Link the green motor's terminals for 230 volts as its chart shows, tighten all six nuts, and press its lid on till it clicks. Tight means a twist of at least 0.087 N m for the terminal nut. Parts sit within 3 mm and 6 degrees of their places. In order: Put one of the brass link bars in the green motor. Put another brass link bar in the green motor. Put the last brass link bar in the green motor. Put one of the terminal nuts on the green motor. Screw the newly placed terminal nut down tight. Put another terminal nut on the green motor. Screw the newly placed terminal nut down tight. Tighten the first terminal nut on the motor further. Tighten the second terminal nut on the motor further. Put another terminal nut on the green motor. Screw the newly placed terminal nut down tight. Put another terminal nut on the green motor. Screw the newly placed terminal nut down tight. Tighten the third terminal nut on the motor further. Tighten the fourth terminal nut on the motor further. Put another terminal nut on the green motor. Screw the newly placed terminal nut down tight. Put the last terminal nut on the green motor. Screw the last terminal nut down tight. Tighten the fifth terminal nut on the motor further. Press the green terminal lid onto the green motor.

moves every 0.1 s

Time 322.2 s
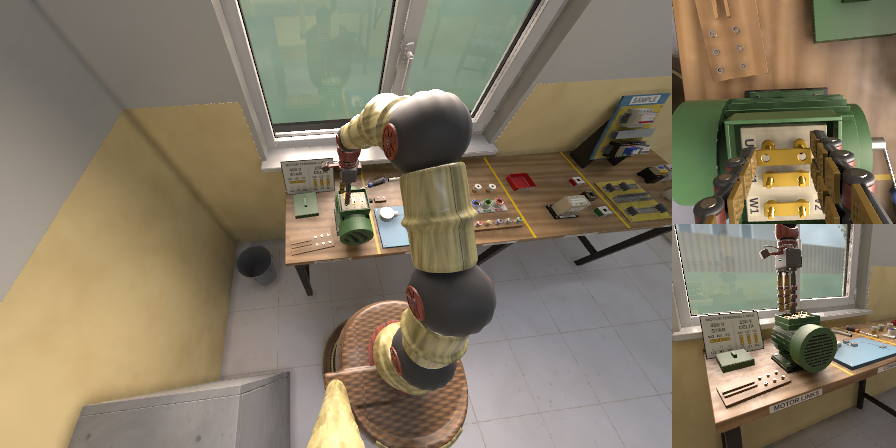C559 R514680397500600500488500599047e534548315

R501504500
R501504500
R501503499
R501503498
hold
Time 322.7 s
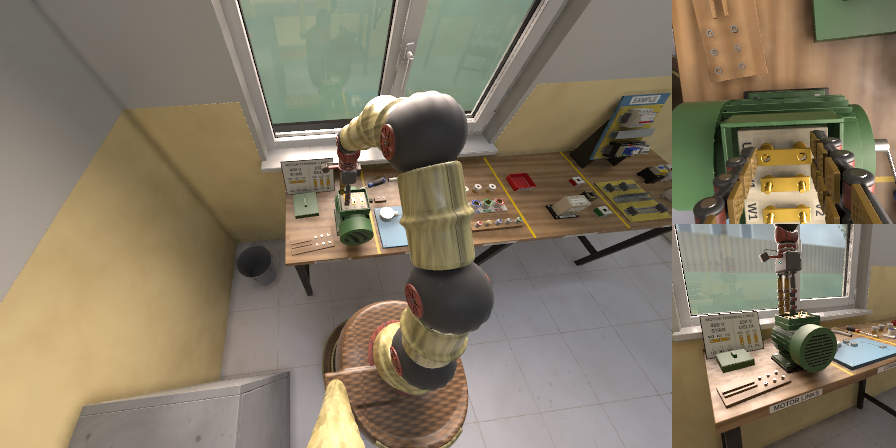C559 R514682397500600500489500599047e534549317

R501502499
R501499500
hold
hold
R501500499
R501503499
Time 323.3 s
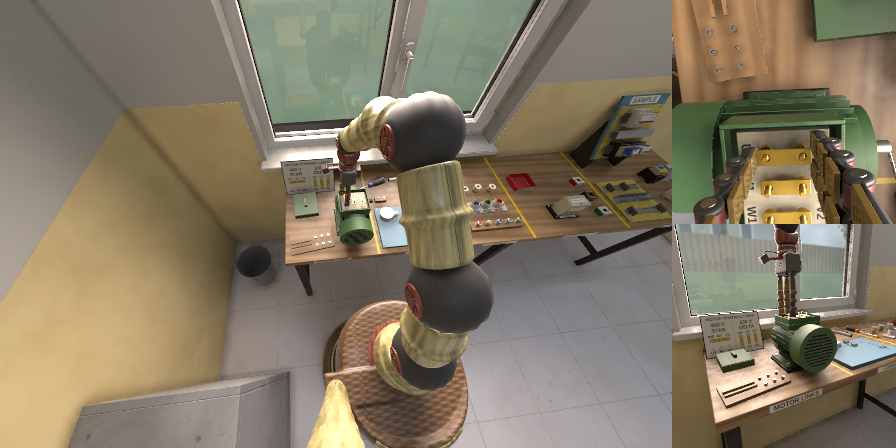C559 R514683397500600500489500599047e534549317

R501504499
R501502499
R501500499
R501500499501500500510
R501499499501500500507
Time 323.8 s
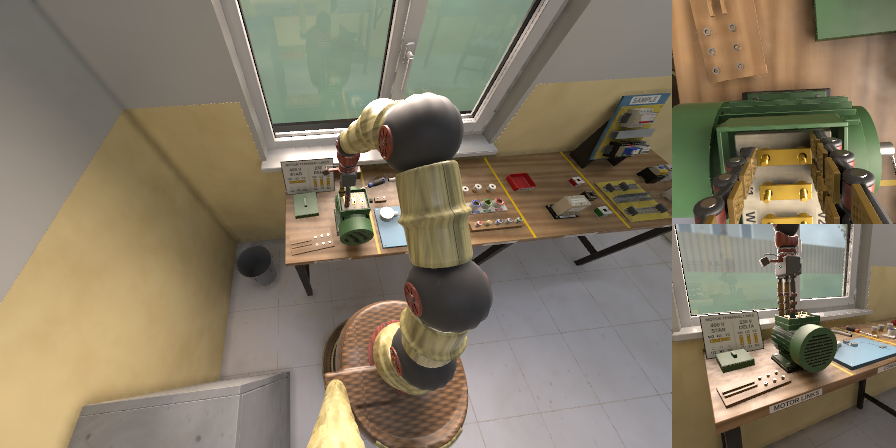C559 R514685397501600500488500599047e534550317

hold
hold
hold
hold
R502498499
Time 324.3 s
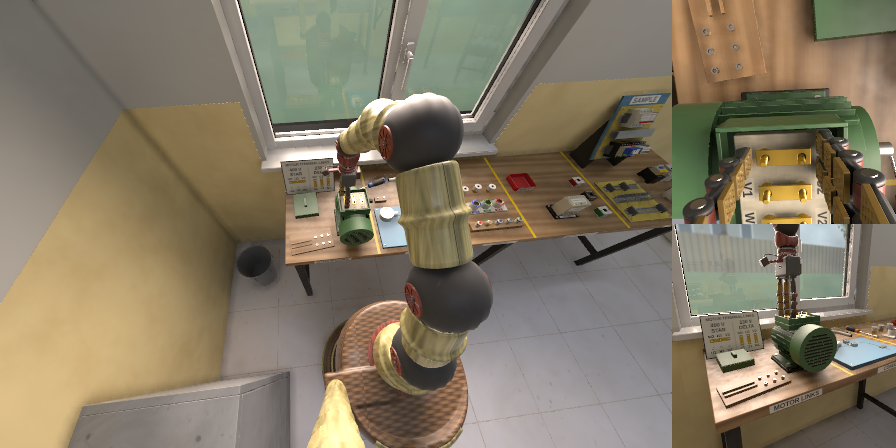C559 R514685397501600500488500599057e534550317

hold
hold
hold
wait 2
R501489499500500500462
R499478497500498500500
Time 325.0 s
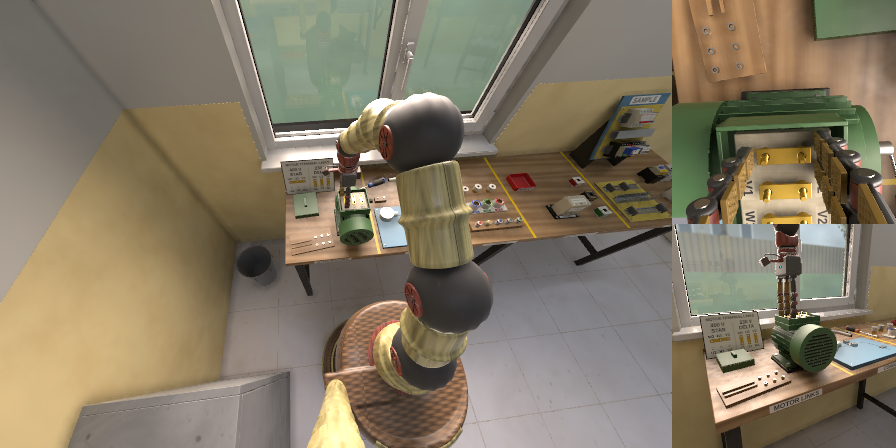C559 R514685397501600500489500599054e534549317

R489471490500487501500
R477474481500474501500
R464488472499462500500
R457505467499454500500
R458526467499449500500
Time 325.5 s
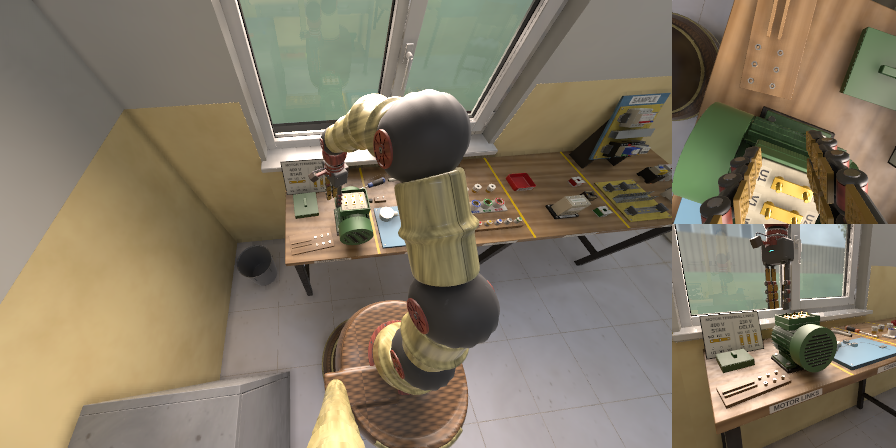C559 R500676387501600500442500581036e529544308

R465540472500448501500
R475552478499449501500
R484557485499450501500
R492556491500451501500
R496551495500456502500
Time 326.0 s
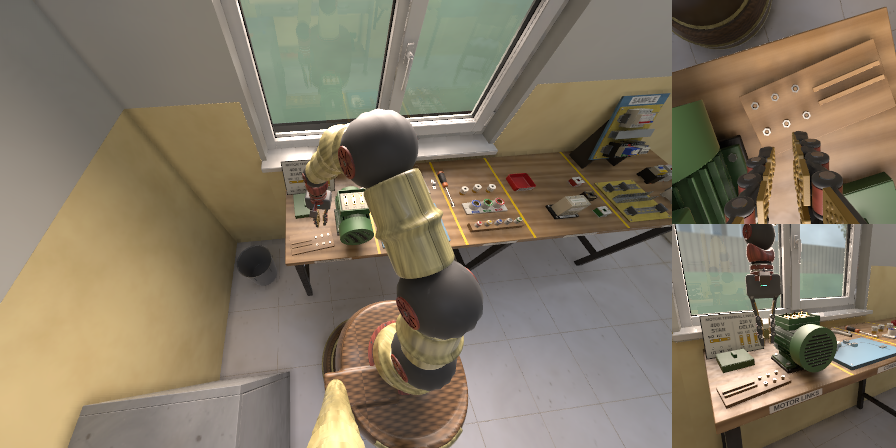C559 R487702377501600500400501503016e519555315

R500542497500469501500
R502534498500484501500
R502525499501494501500
R501518499
R501509499
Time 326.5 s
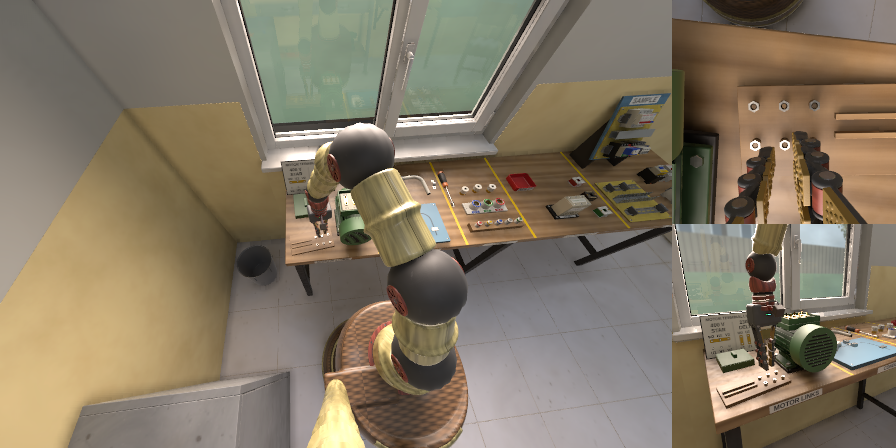C559 R487719376500600500404500473016e515565322

R501503499500500500500
hold
hold
R502503499500503500500
R502508498500506500500
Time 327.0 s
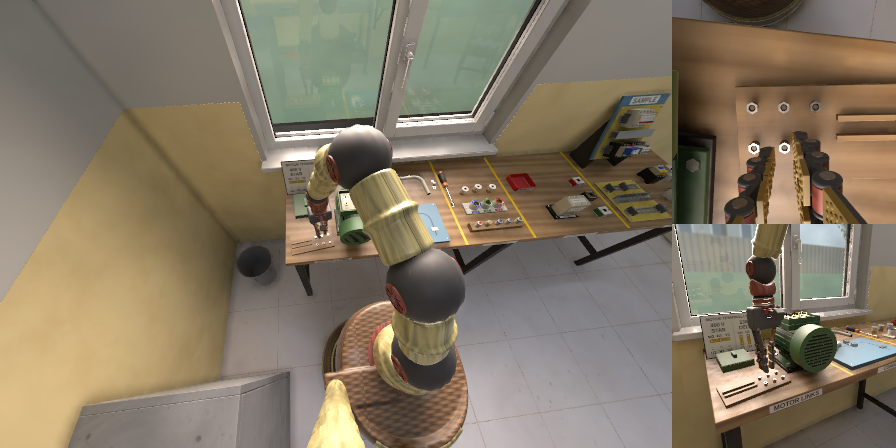C559 R487721376500600500404500473016e514566323

R502510498500506500500
R501508499501504500500
R501505499
R501503499
R501500499500500501500
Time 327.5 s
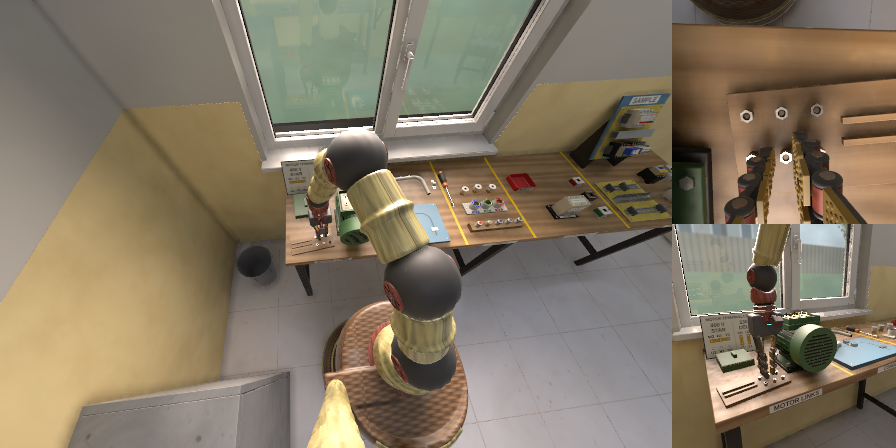C559 R487726376500600500402500481016e513569325

R501499499
Re496502507
hold
hold
R501499499500500500484
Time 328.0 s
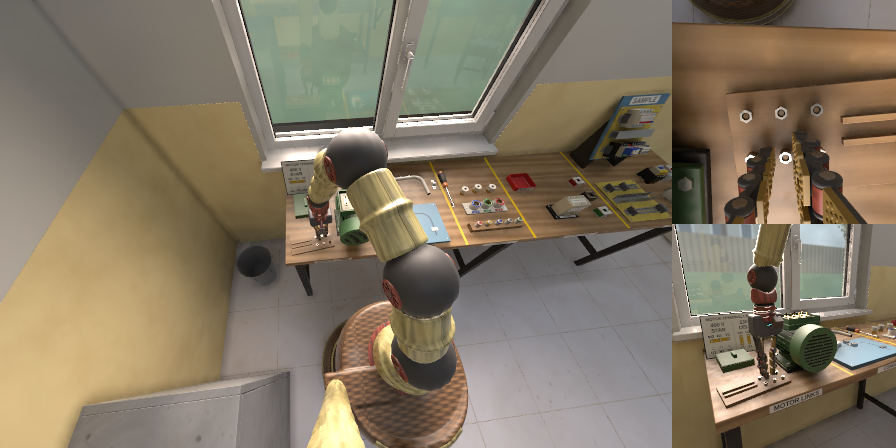C559 R487726376500600500402500481016e513568326

hold
hold
hold
hold
hold
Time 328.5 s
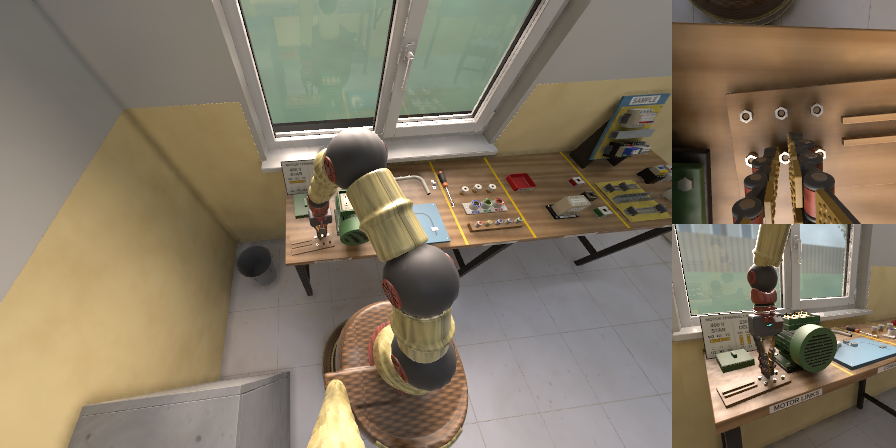C559 R487726376500600500402500481007e513569326

hold
hold
hold
hold
R501487499
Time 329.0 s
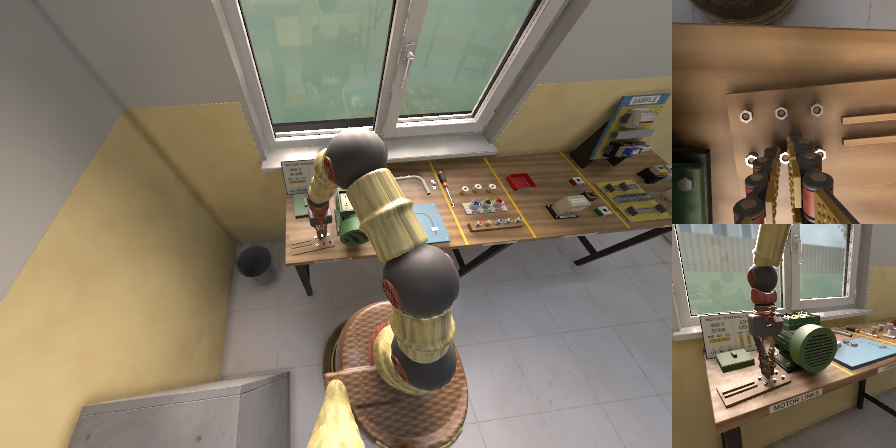C559 R487726376500600500402500481006e513569326

R501475499500499500500
R501464500500492500500
R501461499500482500500
R500458500500467500500
R500459500499455500500
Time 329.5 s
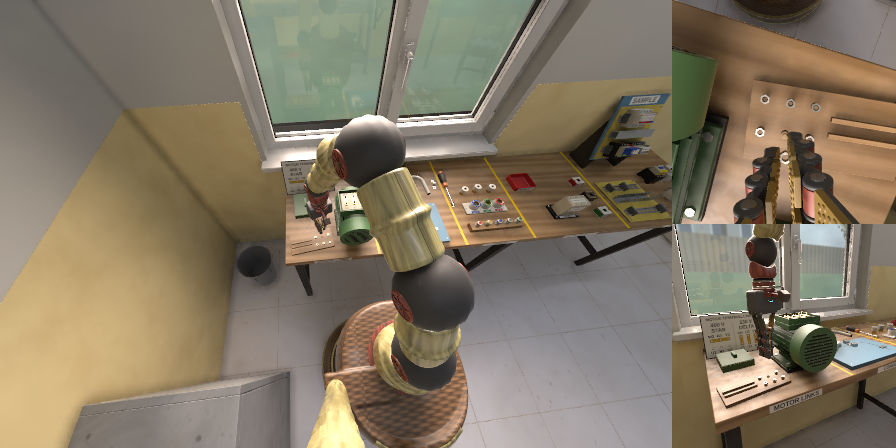C559 R487708376500600501414500449006e517558318

R501458501499448500500
R503459501500446500500
R507460503500445500500
R511461505500445500500
R516464509499446500500
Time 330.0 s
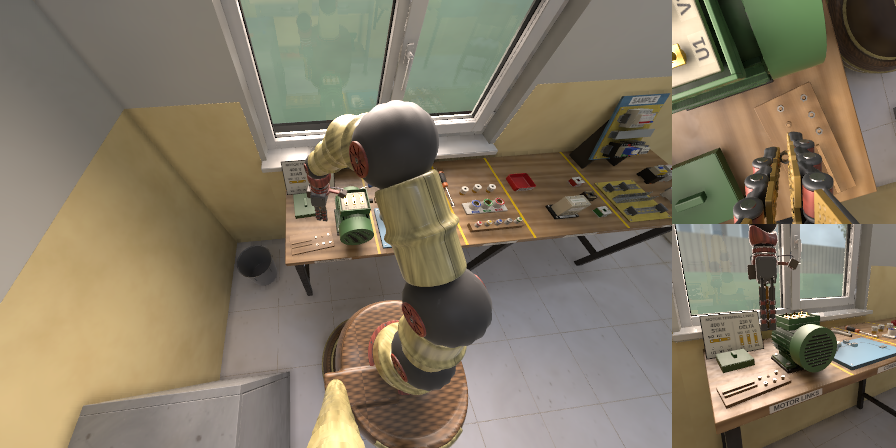C559 R490687378500600500494500400006e523548309

R520467512499446500500
R524471515500445500500
R527476516500445500500
R531481517500445500500
R532487518500446501500
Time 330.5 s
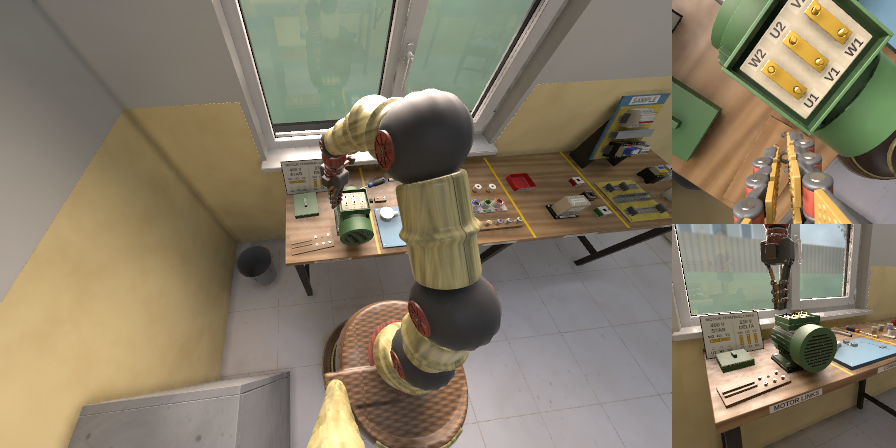C559 R502676386500600500573500432006e530543307

R532496518500446501500
R529504516501447500500
R521510511501457500500
R511512505501471500500
R505508501501485500500
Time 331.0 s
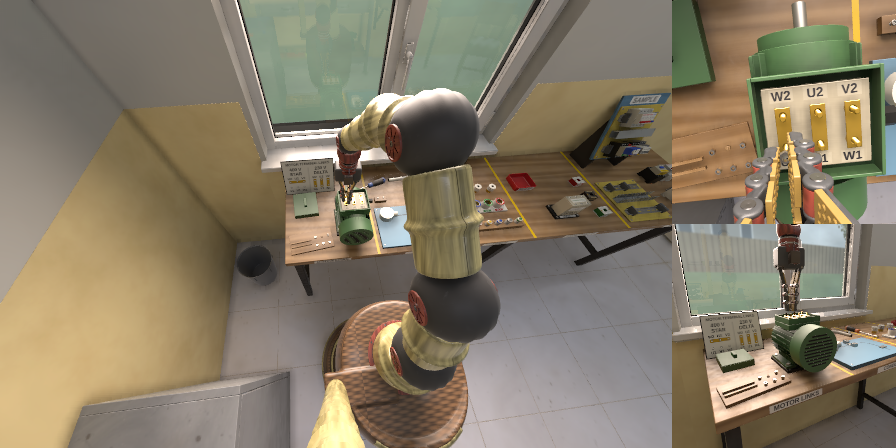C559 R513678393500600500600500505006e534546312

R502502499
R501498499500499500500
hold
hold
R502500499500501500500
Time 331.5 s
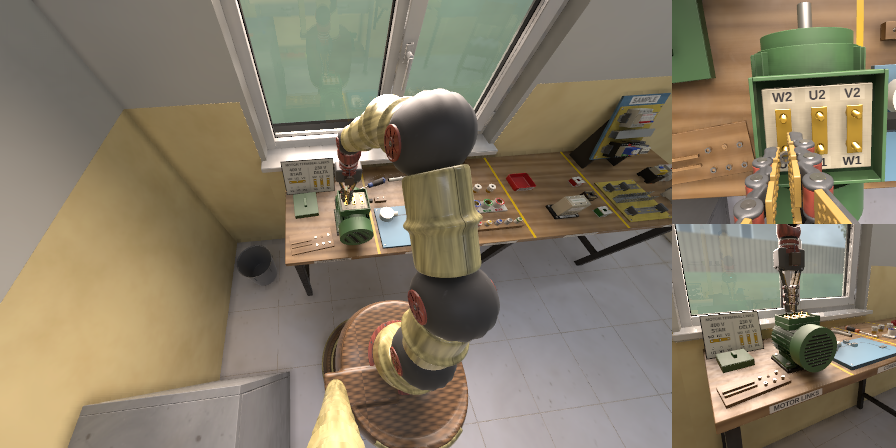C559 R514679393500600500600500510006e535546313

R502501498
R502503498
R501504499
R501505499
R501504499
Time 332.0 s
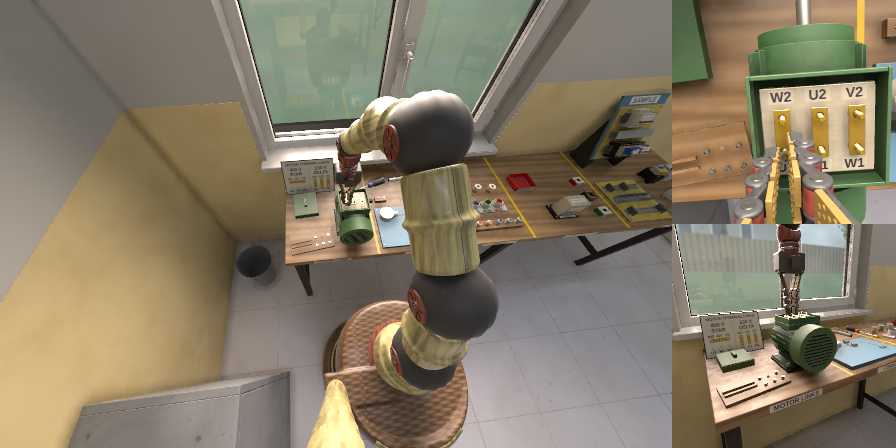C559 R514682393500600500600500509006e534547314

R501503499
hold
R501500499
hold
hold
R502500499500512500500
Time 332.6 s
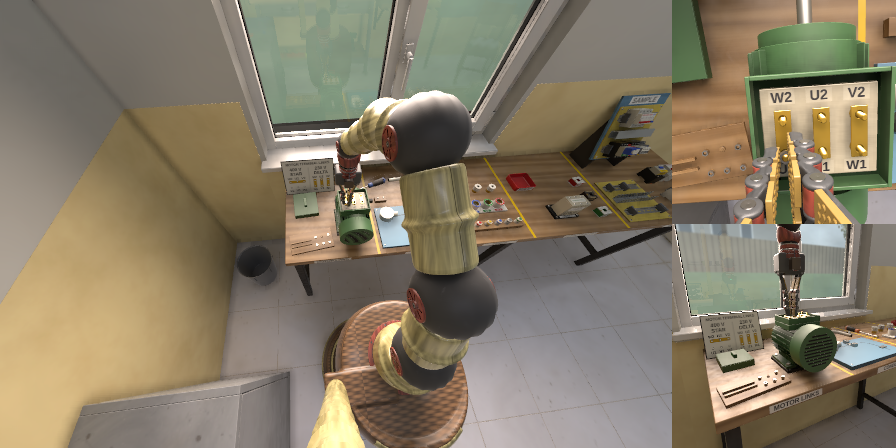C559 R514683393500600500600500509006e534548314

R502500500500526500500
R502500500500542500500
R502500500501554499500
R502500500500560499500
R502500500500561499500
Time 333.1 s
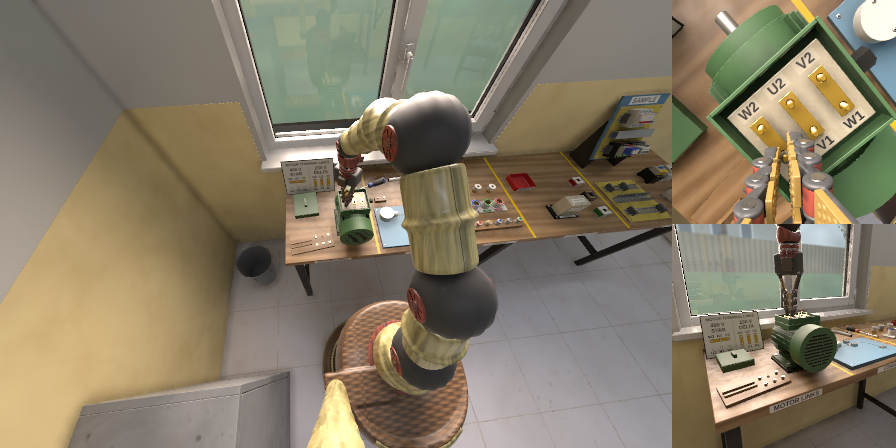C559 R514683393500600500579500438006e534548315

R502500500500562500500
R502500500500562500500
R502500500500562499500
R502500499500562499500
R502500499500562499500
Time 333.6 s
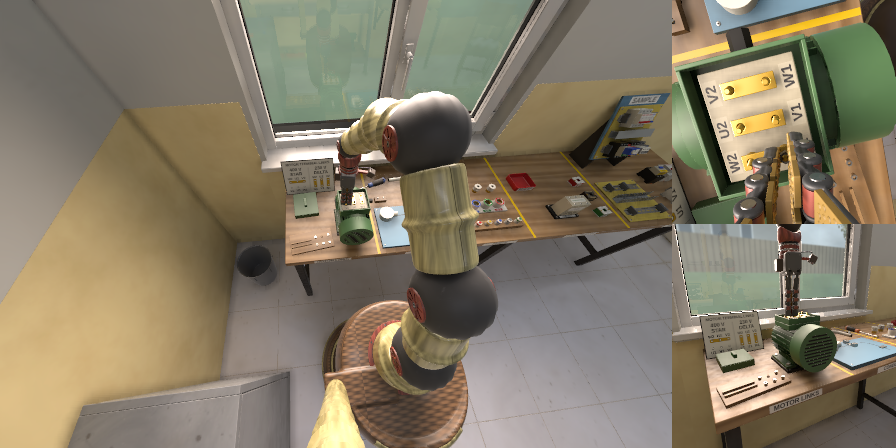C559 R514683394500600500481500402006e534548315

R502500499500562499500
R502500499500562499500
R502500499500562499500
R501500499500562500500
R501500499500562499500
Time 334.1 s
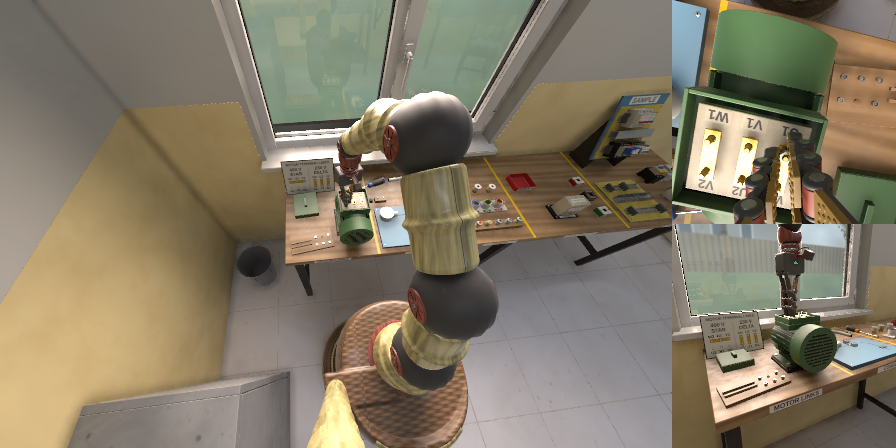C559 R514683393500600500404500472006e535548315

R501500499500562499500
R501500499500562499500
R501500499501562500500
R501500499501562500500
R501500499501562499500
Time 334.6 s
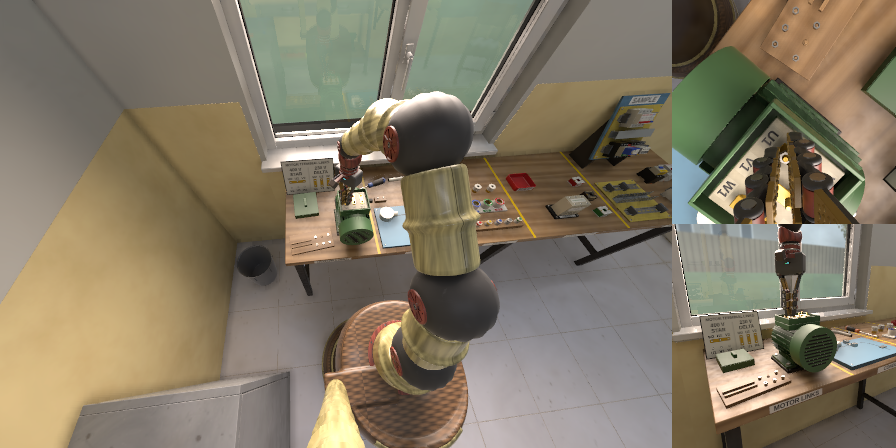C559 R514683393500600500432500573006e535548314

R501500500500562499500
R501500500500562500500
R501500500500562500500
R501500500501562499500
R501499500501561499500
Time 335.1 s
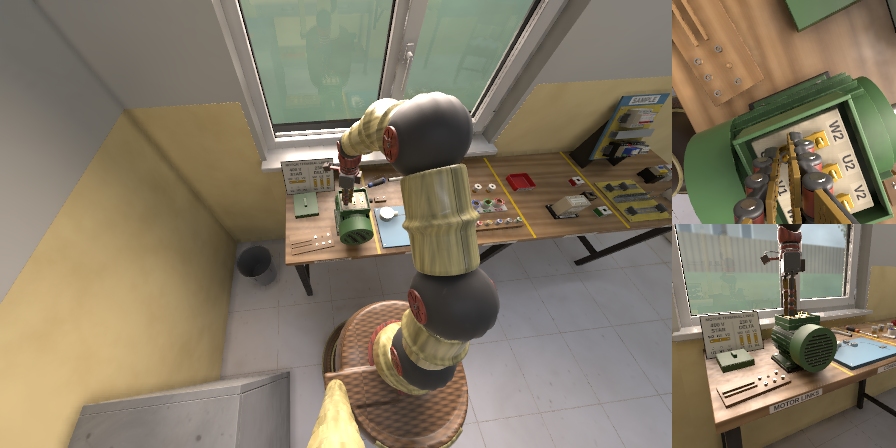C559 R514683393500600499523501597006e534548315

R501499500500561499500
R501498500500558499510
R501498500500538500508
R502498500501516500500
Re497500507
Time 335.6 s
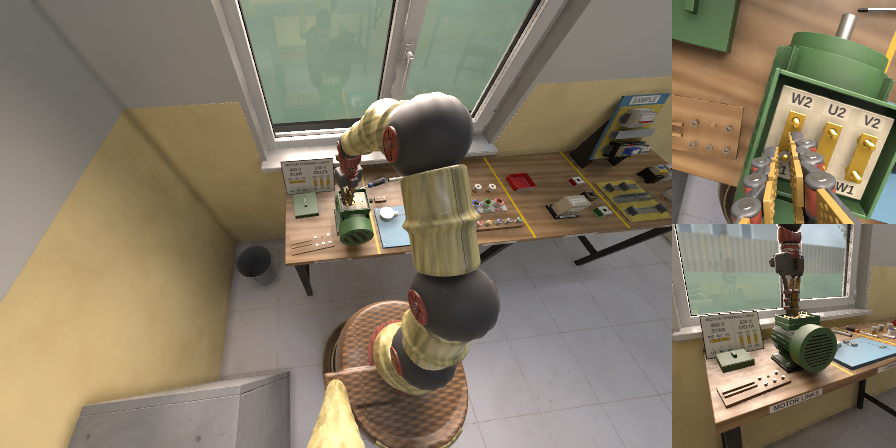C559 R514683393500600500590500544011e534548314

hold
hold
R500498499500496500500
R501496498500476500500
R502495498500453500500
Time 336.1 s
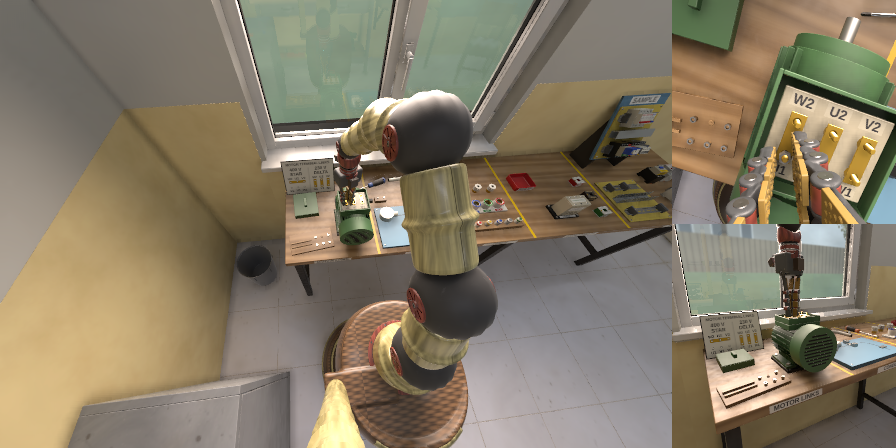C559 R514683393500600500583500555014e534547314

R502495499500441501500
R502496499500439501500
R502497499500440501500
R502498499500440500500
R501499499500439500500
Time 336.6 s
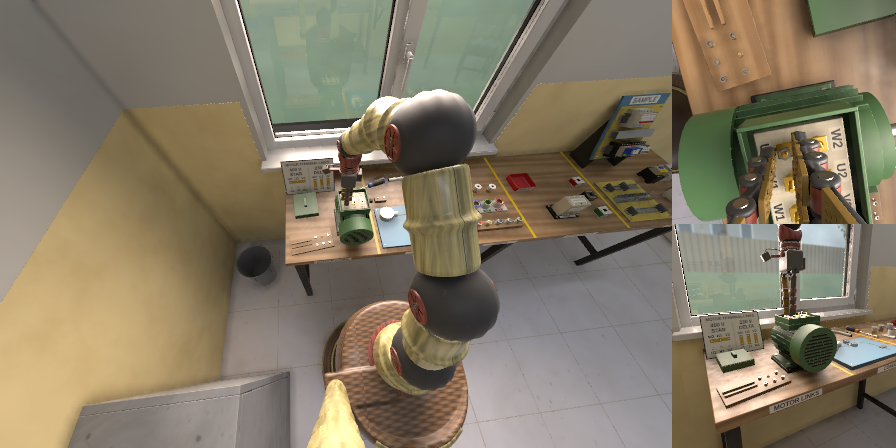C559 R514682393500600500492500600014e535547313

R501499500500439500500
R501499500500439501500
R502498499500439501500
R502498499500439501500
R502498499500439500500
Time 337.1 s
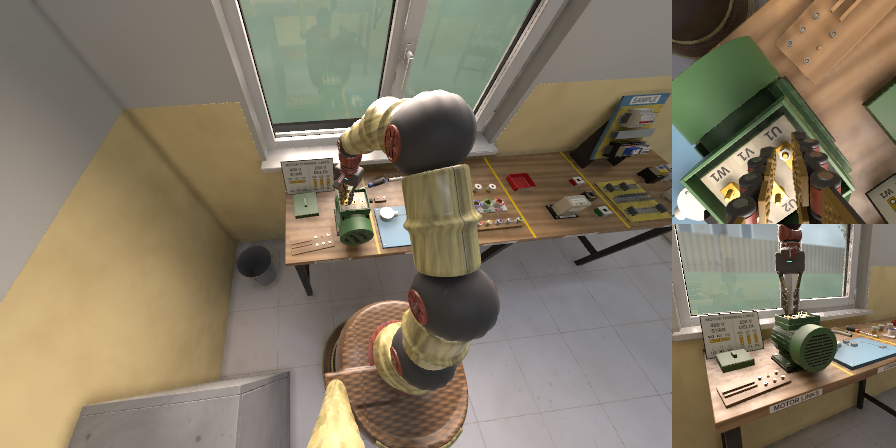C559 R514682393500600500408500539014e535547313

R501499500500439500500
R500499500500439500500
R500499500500439501500
R501498499500439501500
R501498499500439501500
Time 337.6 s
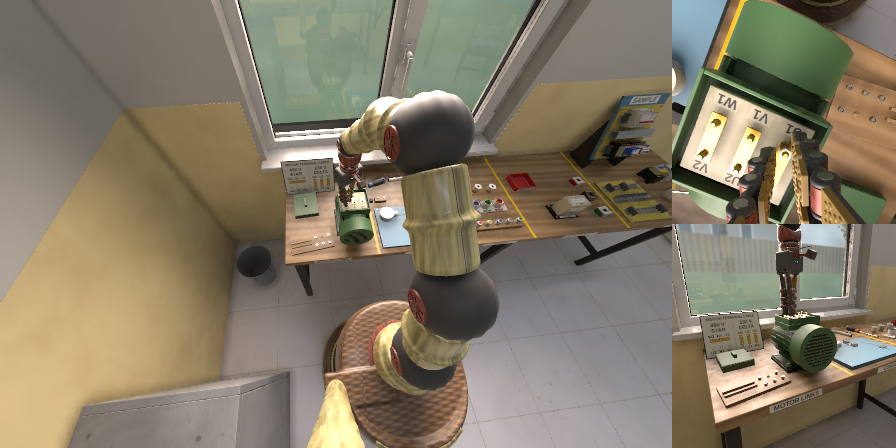C559 R514682393500600500423500436014e535547314

R501498499500439500500
R501500499500440500500
R500501499500440501500
R500501499500439501500
R501500499501439501500
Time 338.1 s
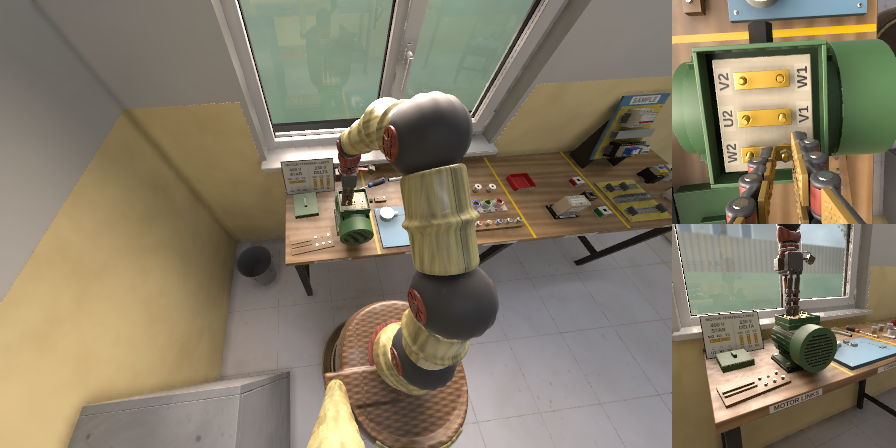C559 R514683393500600499521499402014e534548314

R501500499501439501500
R501499498500443501486
R501499498500463500500
hold
hold
